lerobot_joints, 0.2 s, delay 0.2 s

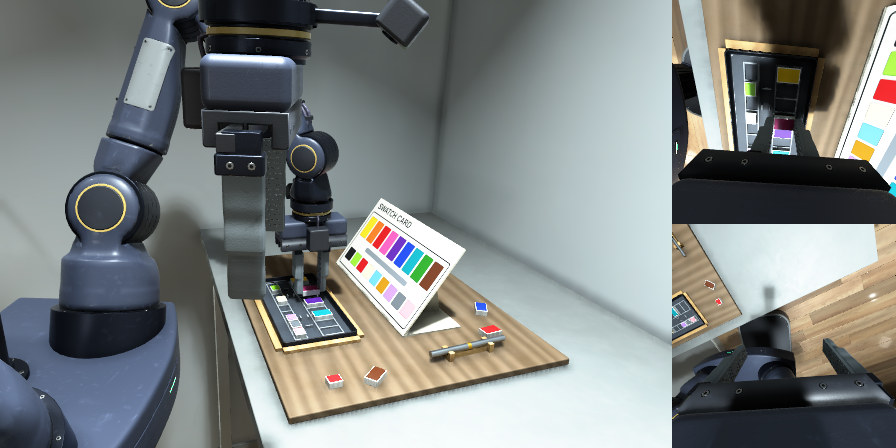R joints -37 -2 -14 97 -19 93 23, 340 -200 287, 0 0 -100, 0 -100 0, 110. L joints 4 15 2 123 -29 46 129, 359 246 46, 0 0 -100, 94 34 0, 29. Torso joints 430. Base. Camera 385 -518 406, 2 95 -31, 100 -1 4
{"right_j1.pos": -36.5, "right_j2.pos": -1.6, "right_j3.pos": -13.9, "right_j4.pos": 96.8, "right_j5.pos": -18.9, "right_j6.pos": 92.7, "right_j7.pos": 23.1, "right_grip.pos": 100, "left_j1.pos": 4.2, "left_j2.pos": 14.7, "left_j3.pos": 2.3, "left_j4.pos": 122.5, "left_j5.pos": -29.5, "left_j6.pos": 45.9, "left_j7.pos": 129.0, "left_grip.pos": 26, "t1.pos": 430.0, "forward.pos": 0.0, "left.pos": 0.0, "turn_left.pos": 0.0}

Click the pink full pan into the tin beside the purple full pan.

{"right_j1.pos": -36.5, "right_j2.pos": -1.6, "right_j3.pos": -13.9, "right_j4.pos": 96.7, "right_j5.pos": -18.9, "right_j6.pos": 92.7, "right_j7.pos": 23.1, "right_grip.pos": 100, "left_j1.pos": 4.6, "left_j2.pos": 16.3, "left_j3.pos": 1.7, "left_j4.pos": 123.3, "left_j5.pos": -30.2, "left_j6.pos": 43.1, "left_j7.pos": 129.5, "left_grip.pos": 1, "t1.pos": 430.0, "forward.pos": -0.1, "left.pos": -0.1, "turn_left.pos": 0.0}
